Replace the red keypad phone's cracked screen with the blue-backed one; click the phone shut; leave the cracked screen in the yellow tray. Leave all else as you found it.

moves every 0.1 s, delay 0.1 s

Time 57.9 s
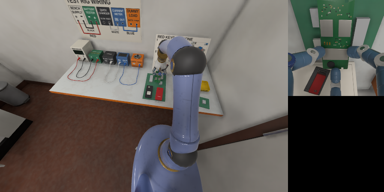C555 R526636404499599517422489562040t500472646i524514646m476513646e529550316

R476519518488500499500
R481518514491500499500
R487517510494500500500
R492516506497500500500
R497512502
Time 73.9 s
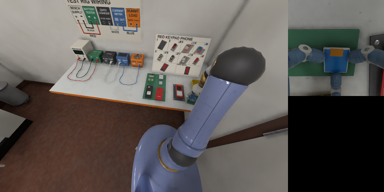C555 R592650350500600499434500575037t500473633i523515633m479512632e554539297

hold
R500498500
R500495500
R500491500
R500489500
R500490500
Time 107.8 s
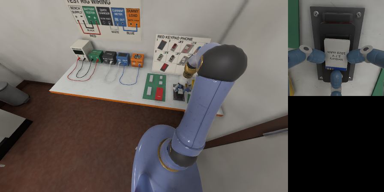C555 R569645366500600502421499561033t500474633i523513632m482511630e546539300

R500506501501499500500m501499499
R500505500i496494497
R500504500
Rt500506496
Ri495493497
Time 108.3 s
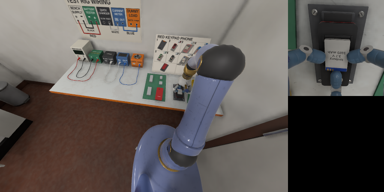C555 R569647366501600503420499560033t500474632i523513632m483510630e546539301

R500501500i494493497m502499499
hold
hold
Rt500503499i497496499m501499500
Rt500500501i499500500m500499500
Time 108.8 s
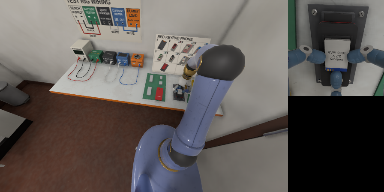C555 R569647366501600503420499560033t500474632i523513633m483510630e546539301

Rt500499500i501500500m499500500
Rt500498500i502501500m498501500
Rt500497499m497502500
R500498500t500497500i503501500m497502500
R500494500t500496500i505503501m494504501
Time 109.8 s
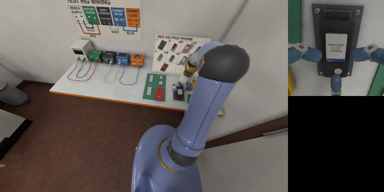C555 R569641366500600503420499560047t500468632i528516633m474515632e545538298

hold
Rt500500501
Rt500495506i505503505m494503506
Rt500480513i518510513m481511513
Rt500462514i529516514m471517514
Rt500461508i533519508m467519508
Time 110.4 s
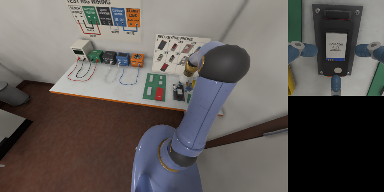C555 R569641366500600503420499560089t500447646i545526646m455526645e545538298

Rt500472501
Rt500486498i515509498m485509498
hold
hold
hold
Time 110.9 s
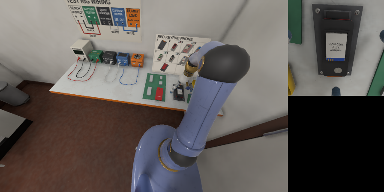C555 R569641366500600503420499560142t500418647i571541647m430541646e545538298

R496494500501500500500t500506500i497498500m503498500
R490489501502501499500t500512500i492496500m508495500
R479488501506501499500t500512500i490494500m511494500
R469490501509502499500t500509500i490494500m510494500
R460493502509503499500t500506500i490494500m510494500
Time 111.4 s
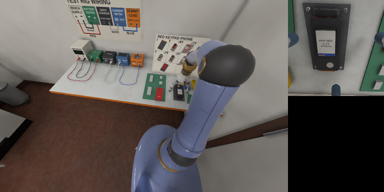C555 R561636367502599511421495561122t500431647i560535647m441534647e542535291

R454498503506503500500t500505500i490494500m510494500
R452503504499503502500t500505500i490494500m510494500
R454507504493504503500t500506500i490494500m510494500
R461511504490503502500t500507500i490494500m510494500
R470513503490502501500t500508500i491495500m504498500e486511524
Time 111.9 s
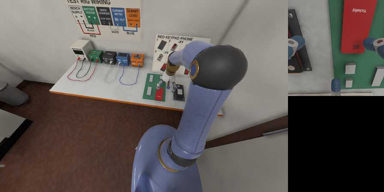C555 R537639369501600507425496566092t500441647i545526647m456525647e536536294

R481513502493501500500t500509500i496498500m504498500
R489511501496500500500t500509500i497498500m504498500
R496506500t500509500
Rt500500499i495497499m505497499
R501500500t500503499i491495498m509495498
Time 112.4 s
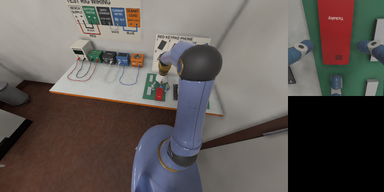C555 R531643369501600500426501567075t500453647i539522647m461522646e532539300

Rt500502500i500501500m499500500
Ri503502501m497502501
hold
R500503500
R500508500501501501500
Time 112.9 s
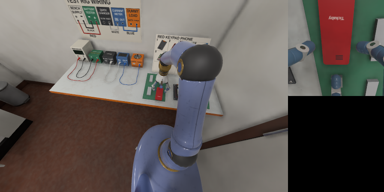C555 R531644370501600500426501567074t500455647i538522647m461522647e532539300

R500511500
R500511500501500500500
R499509500
R499507500
R500504500t500506500i495497500m505497500
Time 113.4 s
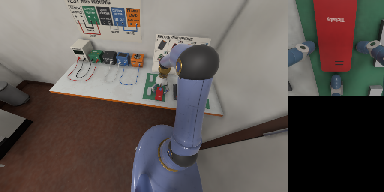C555 R531649370500600501426500567074t500455647i538522647m461523647e532540302

Rt500511500i491495500m509494500
Rt500503499i494497499m505497499
Rt500508498i486492497m512493497
Rt500513496i479488494m517490494
Rt500515496i480488494m517490494
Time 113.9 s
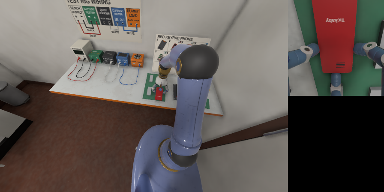C555 R531649370500600501426499567055t500464646i532519646m471516645e532540302

Rm514492495
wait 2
R500498500
R500495500
R500491499
R500489499i484488495m514493496
R500490500
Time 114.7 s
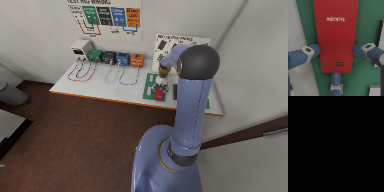C555 R531647369500600501426499567053t500464646i530519646m472515645e532539300

R500492501
Ri484487494
R500498500
hold
hold
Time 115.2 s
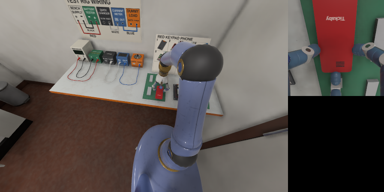C555 R531644370500600501426499567053t500464646i531518646m472515645e533538299

R503493501501500500500
R508486501503500500500
R517481501506500500500
R525479503508499500500
R535480504509499500500
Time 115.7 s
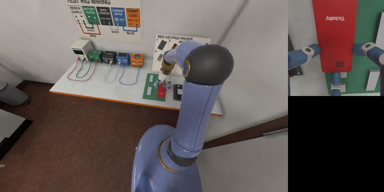C555 R538637371500600509426494567053t500464646i531518646m472515645e535535293

R542482505509499499500
R546488507504499498500i484486494m513494496
R547496508497499498500
R544506508491499500500
R539512507489499501500
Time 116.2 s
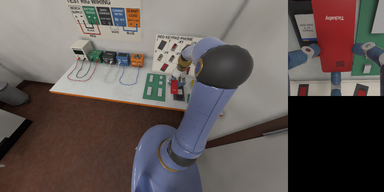C555 R562632374501599510424494565053t500464646i532518646m473516645e542536296

R529517506490500502500
R519518504493500502500
R510515501
R504511500499500499500
R500506500
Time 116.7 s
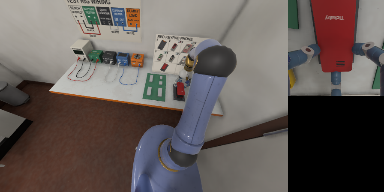C555 R571641375499600499424500565053t500464646i532518646m473516645e546543307

hold
R500500499500500500500i483486493m511493496
hold
R500500500
R500503500500501500500
R500506500
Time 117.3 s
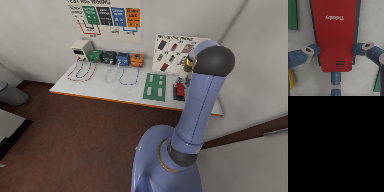C555 R571642375499600499424500565053t500464646i532517646m473515645e546543307

R500507500500501500500
R500506500
R500504500
R500502500
hold
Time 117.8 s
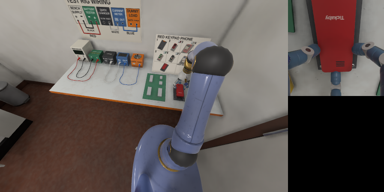C555 R571645375499600499425500566053t500464646i532518646m473515645e547544308

R500500500
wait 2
Rt500507498i491493497m505497498
Rt500499500i499500500m501500500
Ri501500500m499500500
Rt500499500i501501500m499501500
R500499500t500499500i502501500m498501500
R500498500t500498500i502501500m498501500
R500495500t500493500i505503500m492505500
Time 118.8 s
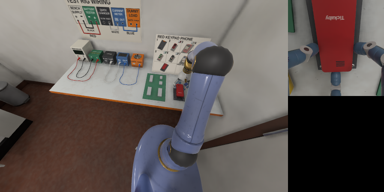C555 R571644375499600499425500566059t500461646i535519647m470517646e547544308

R500493500t500494501i504502500m492505501
R500491500501498500500t500497501
R500491498503496499500t500503500i497499500m503499500
R498493490t500509500i491496500m509495500
R496495483t500512500i489495500m510494500
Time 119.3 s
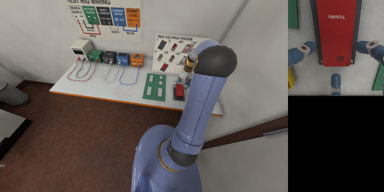C555 R571640373500600502423499563064t500459647i535520647m467519646e546541304

R496498481t500512500i489494500m510494500
R497500482t500503500i499499500m501499500
R498503488t500505498i494496498m507496498
R499505494t500502500i498499500m502499500
R500506498t500504500i496498500m503498500
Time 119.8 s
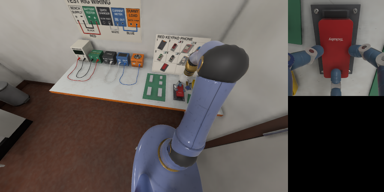C555 R569641366500600502423499563040t500471646i525514646m477513646e545538298

R500506500t500503501i498499501
R500505500t500503499i495497499m505497499
R500504500t500509497i488493496m512493496
R500504500t500514495i482489492m518490492
hold
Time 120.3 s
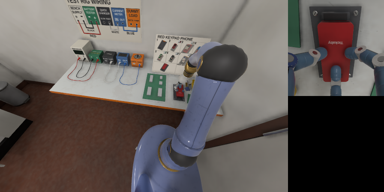C555 R569643366500600502423499563017t500480644i514508643m488507642e545538299

R499502500500499500500t500493503i508505504m490506504
Rt500487506
R500500500t500485506
Rt500486505i509505503m492505503
R501499499t500487504i507504502m494503502
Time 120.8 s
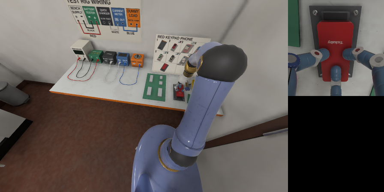C555 R569642366500600502422499563029t500478645i519511645m480511646e545538299

R501495500t500486503i508504502m494504502
R501490502t500483501i509505500m492505500
R501486505t500488499i510506500m490506500
R501487507t500491498i512507499m488507499
R501491508i510506500m490506500
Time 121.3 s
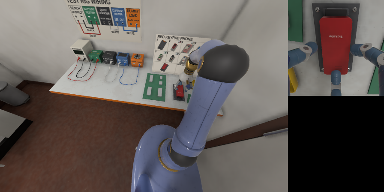C555 R569637368500600502422499563064t500456647i533519647m467519647e545538298

R501496505
hold
Rt500501500
R500499500
Rt500498500i502501500m497502500
R498494495503500499500t500491500i507504500m492504500
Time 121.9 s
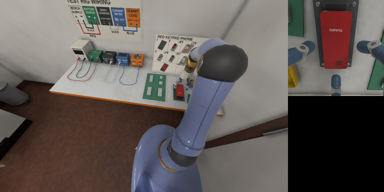C555 R570636369500600501422499563074t500455647i539523647m461523647e545538299

R497489489506500498500t500486500i512507500m488507500
R495482483510500497500t500483500i515509500m485508500
R494478480512500497500t500483500i516509500m485509500
R493474476514500496500t500483500i516509499m484509499
R493473475514500496500t500486500i515509499m485509499
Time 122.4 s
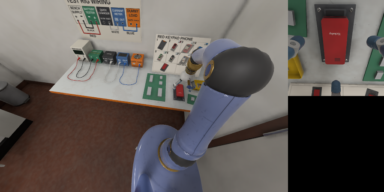C555 R568628362505598518422493562118t500433647i558533647m442533647e541530277

R493474476514500496500t500489500i511506499m489506499
R494476478513500496500
R495481482510500497500t500497500
R496486487507500498500
R498493494
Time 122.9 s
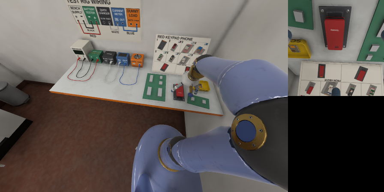C555 R564615351512591540421484559142t500418647i571541646m429541646e538529250

hold
hold
hold
hold
hold
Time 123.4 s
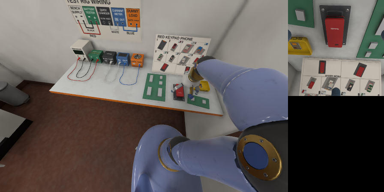C555 R564614350512590542421483559142t500418647i571541646m429541646e538530249

hold
hold
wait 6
R500499500
hold
hold
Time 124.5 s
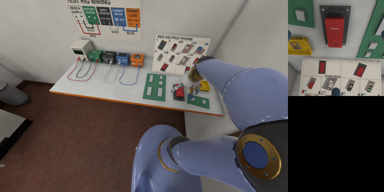C555 R564613350512590542421483559142t500418647i571541646m429541646e538530249

done
